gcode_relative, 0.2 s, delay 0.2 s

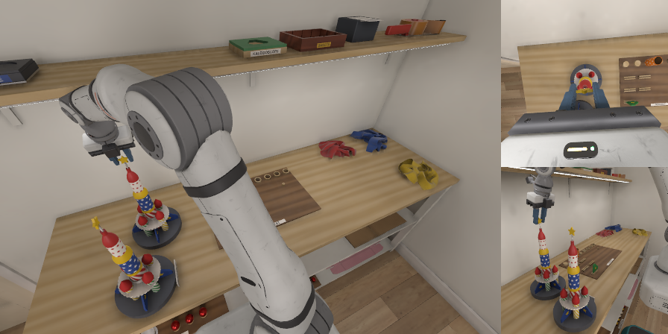R 634 263 1167, 34 -1 -94, -1 -100 0, 30. Camera 0 115 1586, 68 -31 -66, -42 -91 0

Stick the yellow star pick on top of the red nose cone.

G91 G1 X0.2 Y0.2 Z-0.7 A0.0 B0.0 C0.0 S46.0
